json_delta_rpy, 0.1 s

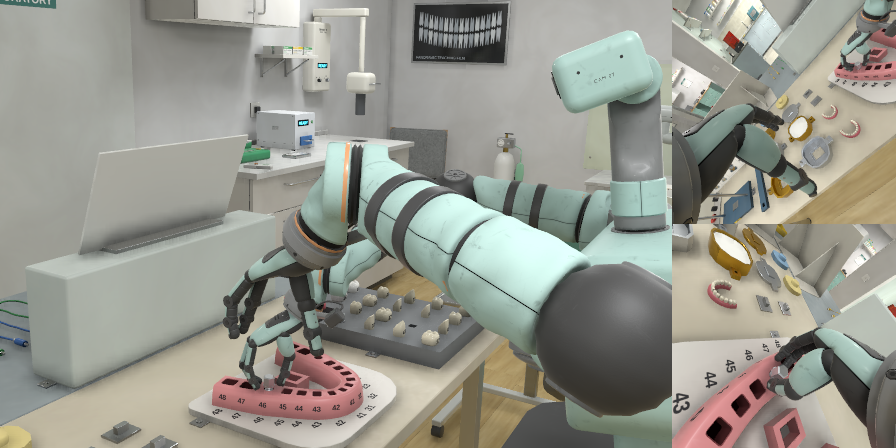R 548 113 60, -2 2 -100, 81 59 -1, 23, tips 11 22 104, 21 59 105, 5 56 104. L 349 371 267, 0 0 -100, -100 0 0, 81, tips 13 10 103, 18 -89 104, 3 -90 105. Base. Camera -62 946 556, 50 -84 -23, -86 -51 2

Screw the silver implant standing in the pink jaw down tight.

{"right": {"position": {"x": 0.2, "y": 0.4, "z": 0.7}, "rotation": {"roll": -0.1, "pitch": -0.4, "yaw": 10.3}, "grip": 0.30, "thumb": {"thumb_x": 0.6, "thumb_y": 4.7, "thumb_z": 0.6}, "middle": {"middle_x": -0.4, "middle_y": -4.8, "middle_z": 0.5}}, "left": {"position": {"x": -0.3, "y": -0.2, "z": 0.2}}}
